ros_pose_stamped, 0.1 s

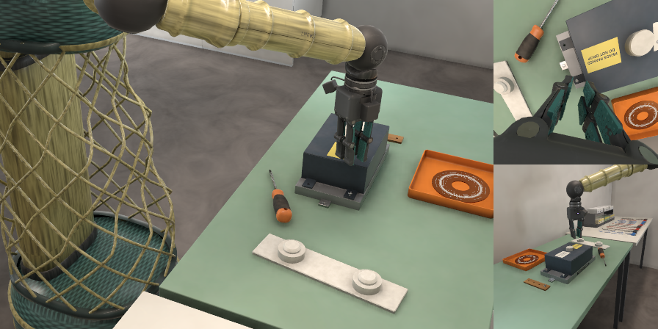R 824 -151 956, 1 -2 -100, 59 81 -1, 22. Camera 1088 -1363 1701, -32 78 -54, 92 40 3
pose: {position: {x: 0.8238, y: -0.1514, z: 0.9559}, orientation: {x: 0.311, y: 0.950, z: -0.010, w: 0.009}}
gripper: {position: 0.0217}

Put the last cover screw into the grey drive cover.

pose: {position: {x: 0.8173, y: -0.1177, z: 0.9706}, orientation: {x: 0.071, y: 0.997, z: -0.016, w: 0.000}}
